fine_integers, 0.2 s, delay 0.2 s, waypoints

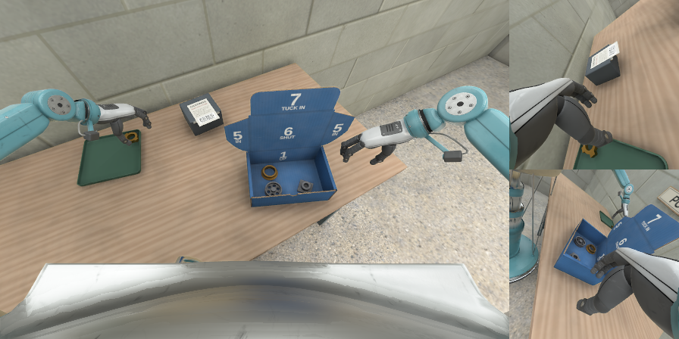R 424 -294 123, 0 2 -100, 17 98 2, 60, tips 15 10 124, 21 84 126, 4 85 125. L 544 377 91, 2 -2 -100, -86 51 -3, 65, tips 15 -7 124, 21 -87 125, 4 -87 125. Base. Head 0 60. Camera 119 0 594, 50 0 -87, 0 -100 0
42413,-29366,12277,-2728,-31287,-376,5963,1488,965,12433,2119,8405,12586,433,8451,12504,54397,37665,9119,-15588,27201,-442,6525,1516,-673,12396,2128,-8670,12540,383,-8726,12497,0,0,0,9,10478

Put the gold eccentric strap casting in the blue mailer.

42422,-29420,12332,-2706,-31285,-324,5985,1502,981,12434,2110,8369,12535,438,8457,12499,56909,42384,8719,-16573,26460,-386,6579,1523,-684,12397,2121,-8713,12556,386,-8714,12498,-3,8,-1,-16,10479
